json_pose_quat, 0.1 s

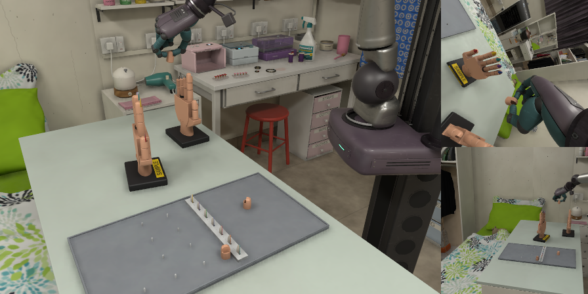R 611 -38 301, 26 -42 -87, 86 51 1, 5, tips 18 32 107, 18 59 108, 7 45 63, -10 42 56, -22 42 50. Base. Camera 503 921 528, -3 -89 -46, -100 3 0
{"arm": {"position": [0.611, -0.038, 0.301], "rotation": [0.225, 0.478, 0.840, -0.125], "gripper": 0.005, "thumb": [0.018, 0.032, 0.107], "index": [0.018, 0.059, 0.108], "middle": [0.007, 0.045, 0.063], "ring": [-0.010, 0.042, 0.056], "little": [-0.022, 0.042, 0.050]}, "base": [0.000, 0.000, 0.000]}

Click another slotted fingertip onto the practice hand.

{"arm": {"position": [0.592, -0.116, 0.294], "rotation": [0.225, 0.479, 0.839, -0.126], "gripper": 0.000, "thumb": [0.018, 0.039, 0.104], "index": [0.019, 0.052, 0.104], "ring": [-0.010, 0.042, 0.057], "little": [-0.021, 0.042, 0.050]}}
